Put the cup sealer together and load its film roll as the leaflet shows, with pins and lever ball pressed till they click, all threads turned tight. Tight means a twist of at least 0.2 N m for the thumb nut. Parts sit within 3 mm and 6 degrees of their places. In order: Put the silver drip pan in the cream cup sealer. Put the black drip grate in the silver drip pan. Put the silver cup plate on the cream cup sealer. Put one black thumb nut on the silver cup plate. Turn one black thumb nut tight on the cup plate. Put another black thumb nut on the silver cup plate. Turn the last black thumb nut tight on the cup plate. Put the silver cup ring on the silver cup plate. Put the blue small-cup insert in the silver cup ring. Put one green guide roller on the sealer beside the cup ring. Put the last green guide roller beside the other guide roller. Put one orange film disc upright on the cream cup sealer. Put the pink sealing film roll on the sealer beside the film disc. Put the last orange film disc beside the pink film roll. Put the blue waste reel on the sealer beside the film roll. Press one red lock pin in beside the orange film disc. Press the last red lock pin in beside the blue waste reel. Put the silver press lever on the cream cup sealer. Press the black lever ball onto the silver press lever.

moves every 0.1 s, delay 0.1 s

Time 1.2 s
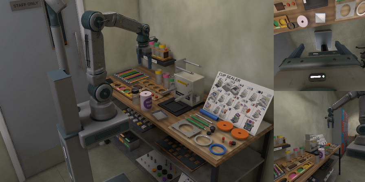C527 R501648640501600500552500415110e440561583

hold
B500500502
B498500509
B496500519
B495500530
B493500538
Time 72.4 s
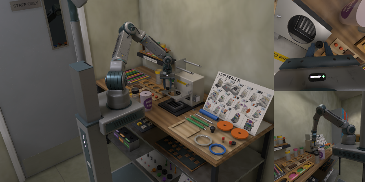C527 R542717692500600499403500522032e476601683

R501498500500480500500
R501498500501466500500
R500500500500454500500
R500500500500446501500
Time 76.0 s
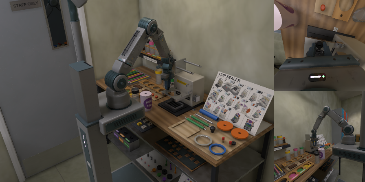C527 R542717692500600500566500575026e510588650

R500500500500556500500
R500500500500556500500
R500500500500556500500
R500499499499557499500
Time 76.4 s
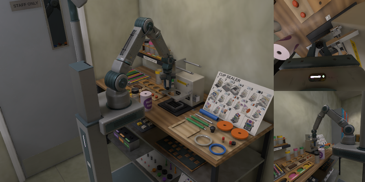C527 R542717692500600500600500504025e504588655

R500499499499557499500e482502518
R500499500500556499500
R500499500500556499500
R500499500500556499500
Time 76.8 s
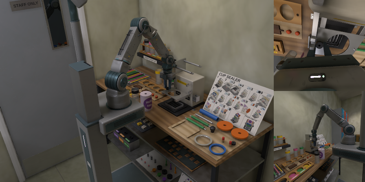C527 R542717692500600500571500430025e498589662

R500499500500556499500
R500499500500557499500
R500499500500557500500
R500499500500556500500e482508518
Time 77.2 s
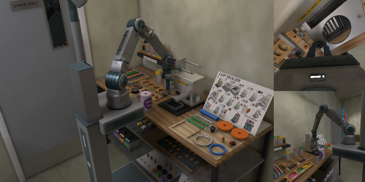C527 R542717692500600500497500400025e492591668

R500499501500556499500
R500498501499556499500
R500498501500557499500
R500498501500557499500
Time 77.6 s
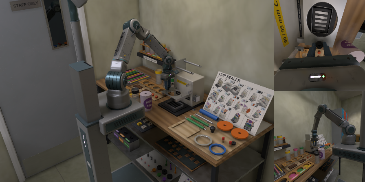C527 R542717691500600500425500434026e484595675

R500498501500556499500
R501498501501551499500
R501498501501541499500
R501498501501527499500
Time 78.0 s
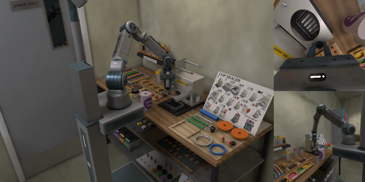C527 R542717691500600500400500504025e478599681

R501498501500512499500
R501498501500503500500
hold
hold
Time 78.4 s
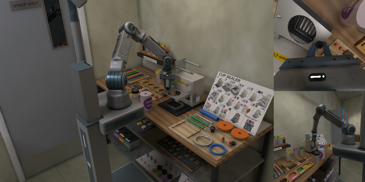C527 R542717691500600500402500522025e477601683

R500500500500500500500
hold
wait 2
R500500500500500500500
hold
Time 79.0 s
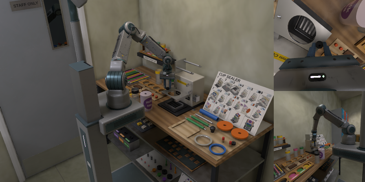C527 R542717691500600499403500522025e477601683

hold
hold
R500500500500499500510
R500500500500499500507
hold
